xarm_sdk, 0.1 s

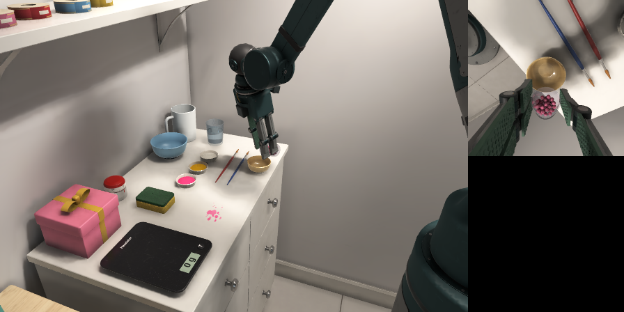R 573 -391 890, -15 -22 -96, 81 -59 1, 49. Camera 279 616 1441, 32 -81 -49, -93 -37 0
arm.set_servo_cartesian([573.3, -391.0, 890.3, 179.6, 15.7, 53.9])
arm.set_gripper_position(255)

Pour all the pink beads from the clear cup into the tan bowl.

arm.set_servo_cartesian([574.2, -390.5, 880.6, 179.8, 23.8, 54.0])
arm.set_gripper_position(237)
